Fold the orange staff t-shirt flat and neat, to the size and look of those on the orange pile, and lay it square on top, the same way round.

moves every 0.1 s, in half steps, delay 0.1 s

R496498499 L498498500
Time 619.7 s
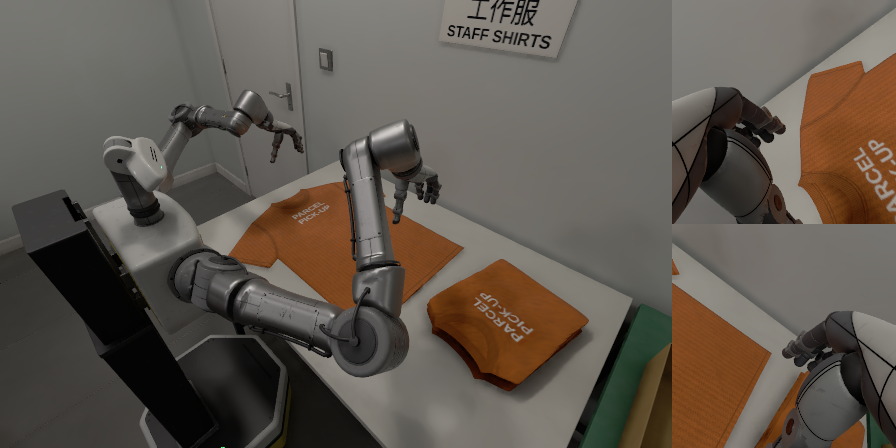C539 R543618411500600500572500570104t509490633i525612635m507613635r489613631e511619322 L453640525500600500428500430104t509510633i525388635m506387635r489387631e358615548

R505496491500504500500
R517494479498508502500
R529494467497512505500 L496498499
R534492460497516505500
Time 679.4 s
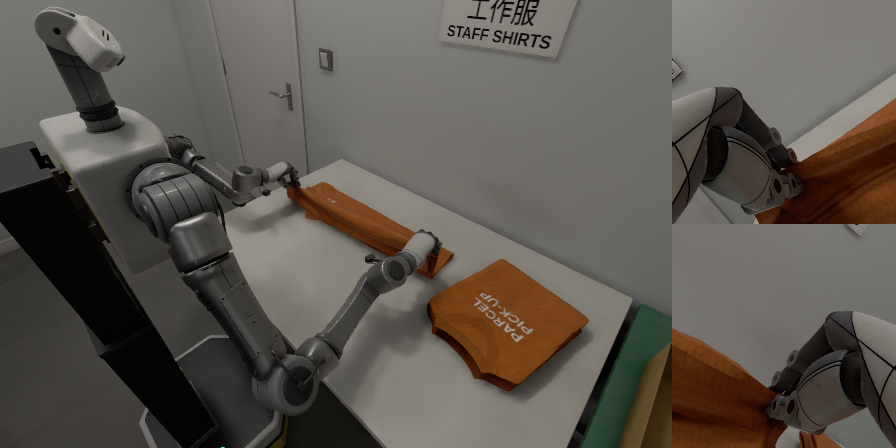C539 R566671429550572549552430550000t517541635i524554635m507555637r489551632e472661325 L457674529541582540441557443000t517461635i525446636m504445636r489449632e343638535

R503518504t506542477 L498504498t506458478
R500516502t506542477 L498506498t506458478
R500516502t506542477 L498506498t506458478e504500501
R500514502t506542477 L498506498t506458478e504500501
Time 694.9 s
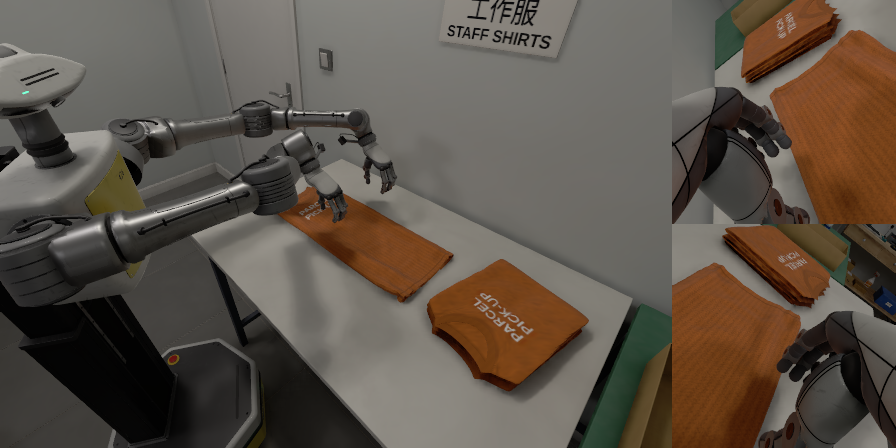C539 R494660463505600505570500429061t512512634i525590635m506590635r489590632e463591393 L533660501499600500430500572062t512488634i525410635m507410635r489410632e431602514

R497544496e497552505 L495544497e509552490
R498546498e497554505 L495546497e509552490
R500544498e497552505 L497544496e509550490
R498546498e497552505 L497544496e508550488
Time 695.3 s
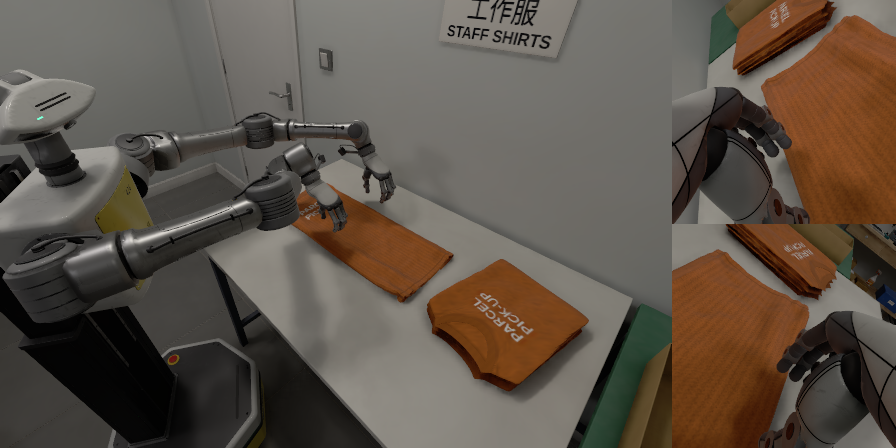C539 R494670463505600505570500429061t512512634i525590635m506590635r489590632e463600393 L533670501499600500430500572062t512488634i525410635m507410635r489410632e431612514

R499542496e499550504 L497540496e509548490
R497544496e497550505 L496544499e509550490
R497544496e497552505 L498544498e509550490
R498546498e497552505 L497546496e509552490
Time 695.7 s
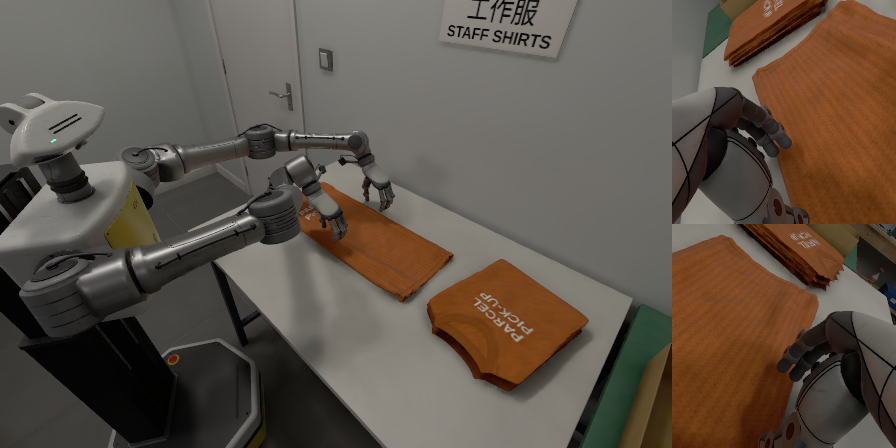C539 R494680463505600505570500429061t512512634i525590635m506590635r489590632e463610393 L533680501499600500430500572062t512488634i525410635m507410635r489410632e431622513

R500542498e499550504 L497540496e507548491
R499532496e498544502 L495530497e507544493
R497518496 L496516499e507528493
L497506496
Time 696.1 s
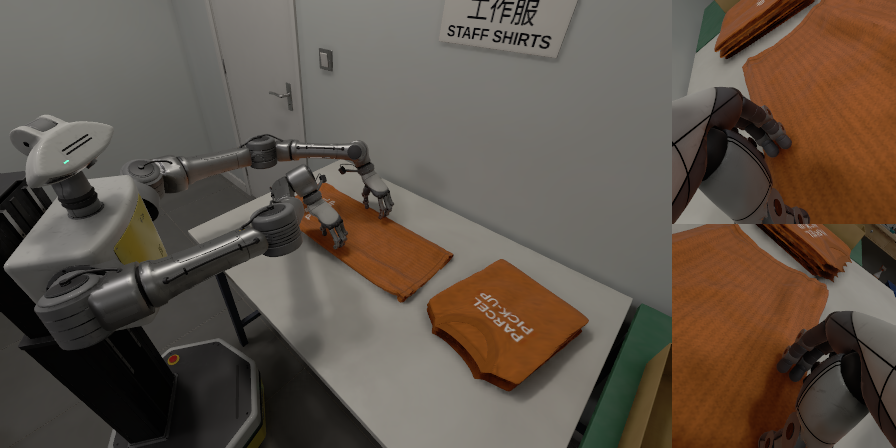C539 R495688463505600505570500429061t512512634i525590635m506590635r489590632e463619392 L533688501499600500430500572062t512488634i525410635m507410635r489410632e431631514

hold
hold
hold
hold
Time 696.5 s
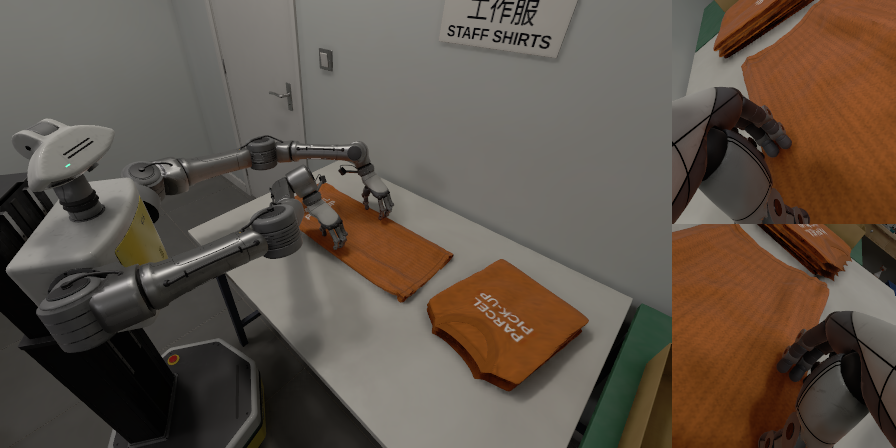C539 R494688463505600505570500429061t512512634i525590635m506590635r489590632e463621392 L533689501500600500430500572062t512488634i525410635m507410635r489410632e431632513

R500504498 L496502499
R500508498498500502500 L496506499500500498500
R500512498 L498510498
R498514498496502501500 L498512498
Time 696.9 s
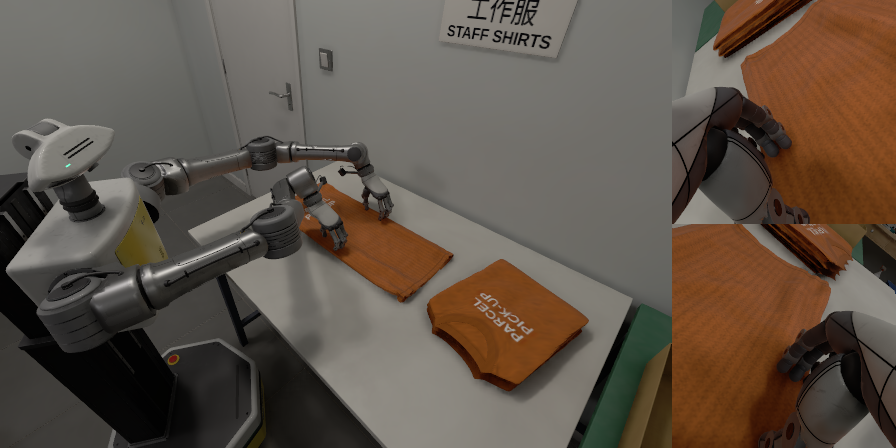C539 R495690463504600504570500429061t512512634i525590635m506590635r489590632e463621393 L533690501500600499430501572062t512488634i525410635m507410635r489410632e431633514

R498512498 L497510496
R500510498498500500500 L497508496500500498500
hold
hold
